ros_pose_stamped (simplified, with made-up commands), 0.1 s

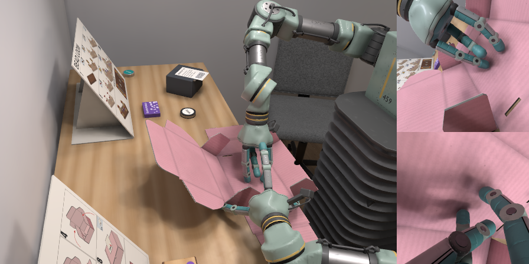R 502 -3 23, 4 26 -96, 0 96 26, 39, tips 0 34 130, 25 17 155, -16 10 156. L 529 90 80, -17 -98 -14, -86 21 -45, 142, tips 0 109 127, 93 -54 131, -95 -56 128. Base. Camera 850 680 675, -21 -79 -57, -97 23 4
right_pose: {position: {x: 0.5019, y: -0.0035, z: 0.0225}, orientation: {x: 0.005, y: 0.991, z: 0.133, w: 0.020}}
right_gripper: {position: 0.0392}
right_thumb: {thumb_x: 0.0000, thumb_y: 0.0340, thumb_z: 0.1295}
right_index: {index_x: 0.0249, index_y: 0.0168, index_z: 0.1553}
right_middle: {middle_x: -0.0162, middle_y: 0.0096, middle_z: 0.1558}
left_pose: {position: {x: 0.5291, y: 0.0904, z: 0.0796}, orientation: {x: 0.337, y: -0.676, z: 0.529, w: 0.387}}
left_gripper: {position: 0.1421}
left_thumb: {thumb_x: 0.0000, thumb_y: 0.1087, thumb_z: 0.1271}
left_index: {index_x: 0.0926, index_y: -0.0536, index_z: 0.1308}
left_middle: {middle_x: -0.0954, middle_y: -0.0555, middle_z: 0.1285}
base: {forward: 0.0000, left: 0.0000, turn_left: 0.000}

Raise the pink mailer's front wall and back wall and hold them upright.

right_pose: {position: {x: 0.4967, y: -0.0063, z: 0.0055}, orientation: {x: 0.008, y: 0.993, z: 0.121, w: -0.001}}
right_gripper: {position: 0.0233}
right_thumb: {thumb_x: 0.0000, thumb_y: 0.0334, thumb_z: 0.1301}
right_index: {index_x: 0.0143, index_y: 0.0137, index_z: 0.1558}
right_middle: {middle_x: -0.0104, middle_y: -0.0024, middle_z: 0.1529}
left_pose: {position: {x: 0.5053, y: 0.0902, z: 0.0815}, orientation: {x: 0.308, y: -0.689, z: 0.553, w: 0.354}}
left_thumb: {thumb_x: 0.0000, thumb_y: 0.1089, thumb_z: 0.1270}
left_index: {index_x: 0.0948, index_y: -0.0549, index_z: 0.1289}
left_middle: {middle_x: -0.0956, middle_y: -0.0560, middle_z: 0.1283}
base: {forward: 0.0000, left: -0.0001, turn_left: 0.000}
